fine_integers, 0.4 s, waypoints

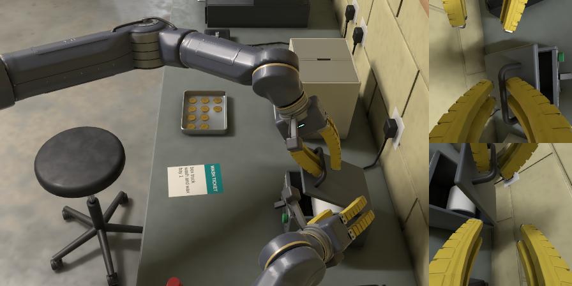R 816 56 195, 61 68 -40, 67 -17 72, 57. L 799 173 208, 50 -28 -82, -85 7 -53, 17. Camera 531 -499 982, 3 70 -72, 100 -5 0
81643,5598,19519,16662,19925,16893,5676,79938,17268,20777,-18431,21347,-8251,1685

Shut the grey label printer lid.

79357,3359,23931,20276,18506,15523,7340,77416,17444,16730,-17005,20153,-9785,1533
